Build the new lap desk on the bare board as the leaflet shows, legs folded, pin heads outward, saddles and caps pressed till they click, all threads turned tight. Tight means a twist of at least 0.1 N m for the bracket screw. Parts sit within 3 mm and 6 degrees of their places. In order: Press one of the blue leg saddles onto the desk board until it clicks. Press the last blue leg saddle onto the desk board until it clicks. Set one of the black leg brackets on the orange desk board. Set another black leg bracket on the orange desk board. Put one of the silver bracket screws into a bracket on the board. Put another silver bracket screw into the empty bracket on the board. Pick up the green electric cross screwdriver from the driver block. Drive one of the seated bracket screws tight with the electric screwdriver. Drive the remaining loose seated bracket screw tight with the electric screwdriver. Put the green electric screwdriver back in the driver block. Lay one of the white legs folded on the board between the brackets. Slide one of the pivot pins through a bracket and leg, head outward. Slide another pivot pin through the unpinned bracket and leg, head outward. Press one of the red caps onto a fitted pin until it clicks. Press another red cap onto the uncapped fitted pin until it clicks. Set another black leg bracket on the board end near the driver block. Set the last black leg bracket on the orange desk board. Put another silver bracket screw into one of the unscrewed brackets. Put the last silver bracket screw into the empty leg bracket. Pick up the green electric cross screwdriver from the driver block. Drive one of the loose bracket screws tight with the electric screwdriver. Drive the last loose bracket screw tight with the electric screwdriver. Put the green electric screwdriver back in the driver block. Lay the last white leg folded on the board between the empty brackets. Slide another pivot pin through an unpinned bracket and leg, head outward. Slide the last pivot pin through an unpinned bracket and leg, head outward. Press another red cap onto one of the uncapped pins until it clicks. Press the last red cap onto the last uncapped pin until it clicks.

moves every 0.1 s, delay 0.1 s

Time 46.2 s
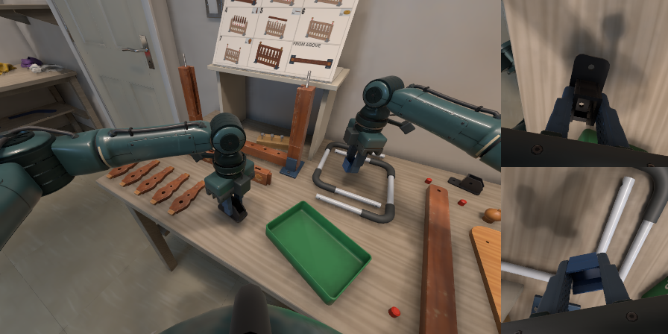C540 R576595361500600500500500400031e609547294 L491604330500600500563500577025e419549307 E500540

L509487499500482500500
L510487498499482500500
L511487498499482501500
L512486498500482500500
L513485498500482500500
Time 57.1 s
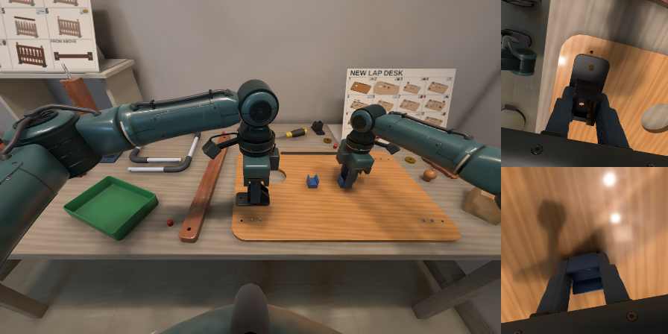C540 R577612361504600498499498400031e606554295 L504589327500600499500501600025e431543310 E500540

R501500497
R501501498
R501503498
R501505498
R501507497
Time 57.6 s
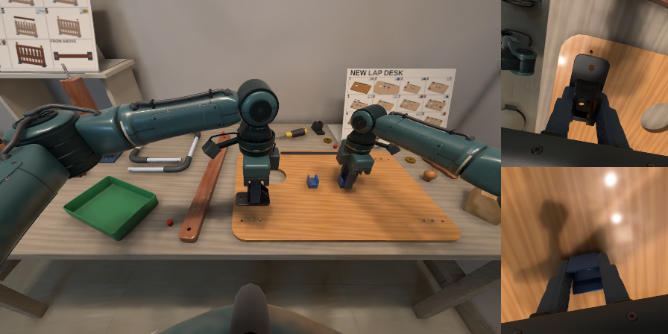C540 R577612361504600499499499400031e607554294 L504589327500600499500501600025e431543310 E500540

R501508497
R501509497
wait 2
R501502498
R502495498
R501489499
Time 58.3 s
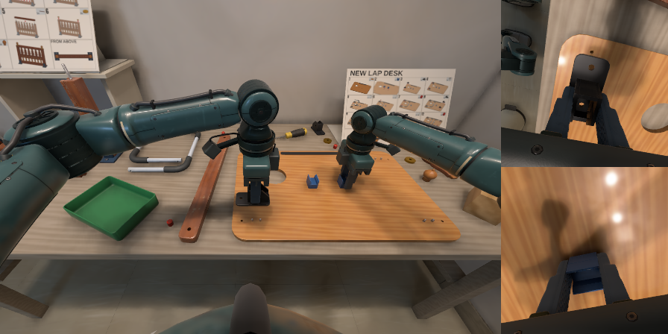C540 R577612361504600499499499400031e607555294 L504589327500600500500500600025e431543311 E500540

R501484499
R501488500
hold
hold
hold
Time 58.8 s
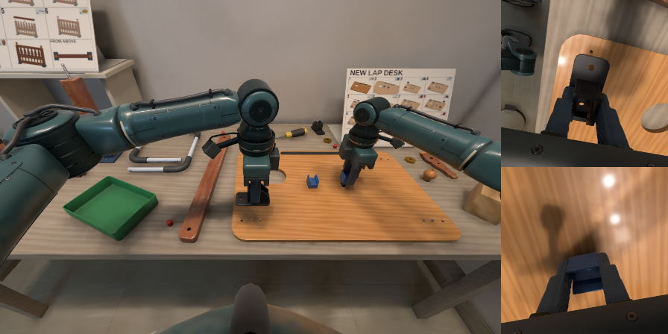C540 R577607361505600498499498400031e607553295 L504589327500600499500501600025e431543310 E500540

R499505500501500503500
R499509500501499505500
R500510500501499504500
R500507500
R499506500
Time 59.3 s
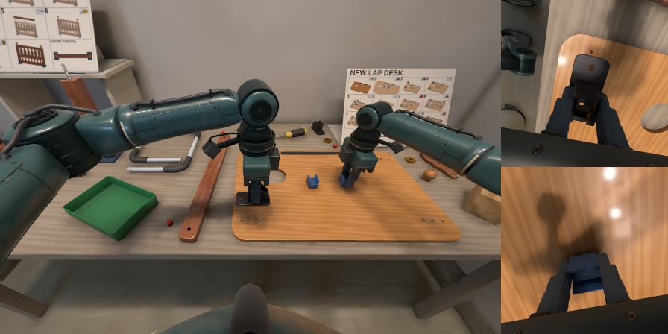C540 R577610361500600499500499400031e608554293 L504589327500600499500501600025e431543310 E500540

R500506500
R500505500
hold
hold
R500505499e500498501
R500508499
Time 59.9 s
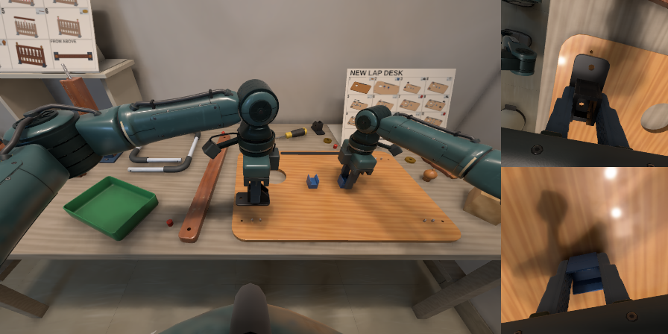C540 R577612361500600499500499400031e608555293 L504589327500600499500501600025e431543310 E500540

R500512499
R500515499
R500519499
R500521499
R500522499
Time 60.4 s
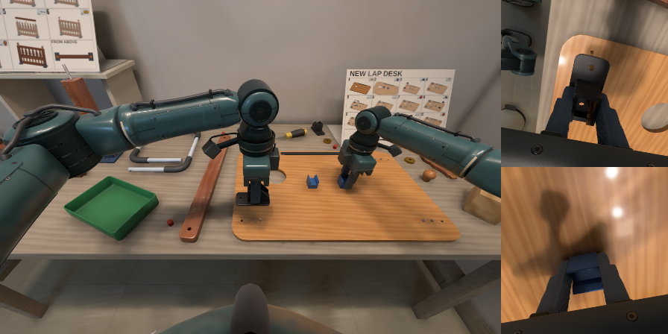C540 R577612362499600500500500400031e608555294 L504589327500600500500500600025e431543311 E500540

hold
hold
R500516499
R500511499
R500506499
R500501499
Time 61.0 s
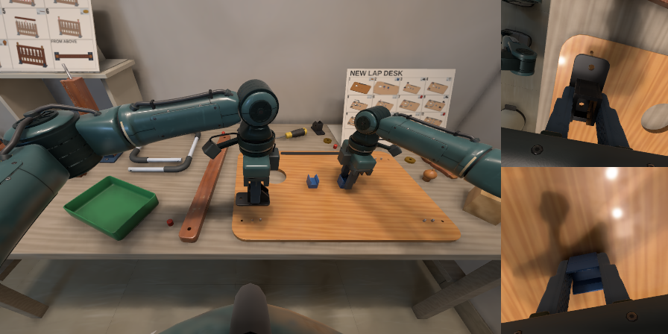C540 R577612362500600500500500400031e608555294 L504589327500600500500500600025e431543311 E500540

R500498499
R500497499
R500496500
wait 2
R500497494
R500498489
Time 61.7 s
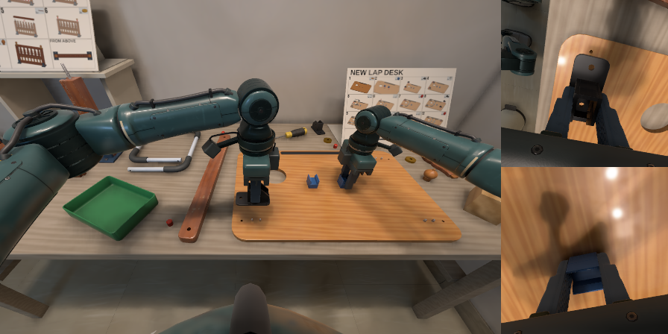C540 R577612361500600500500500400031e608555293 L504589327500600499500501600025e431542310 E500540

R499499486
R499500486
R499500489
hold
hold
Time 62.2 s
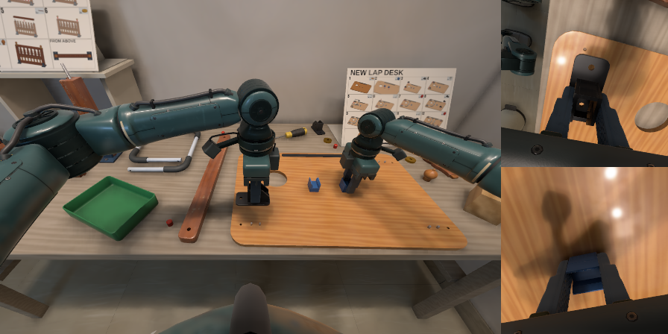C540 R577612357500600500498500400031e611555290 L504589327500600499500501600025e431543310 E500540

hold
R499500497498499500522
hold
hold
R500501500500499501500
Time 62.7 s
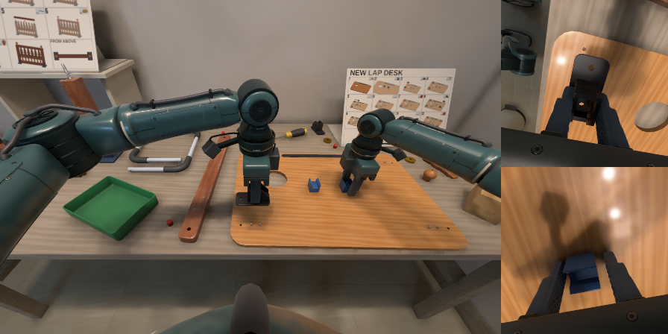C540 R577612356500600499499499400050e611555290 L504589327500600499500501600025e431543310 E500540

hold
hold
hold
hold
R500484500 L490514513
R500469500 L482526523
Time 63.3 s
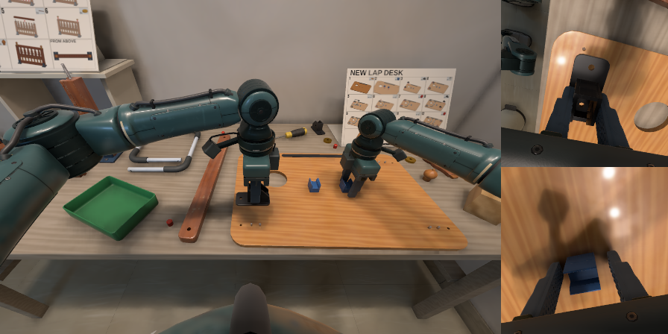C540 R577612356499600499499499400053e611555290 L504589328500600500500500600025e431543310 E500540

R500464501 L485522518
R500469500500500499500e501484501 L495508507
R501471500 L500500501501500500500
R500472500501500500500
R500483500
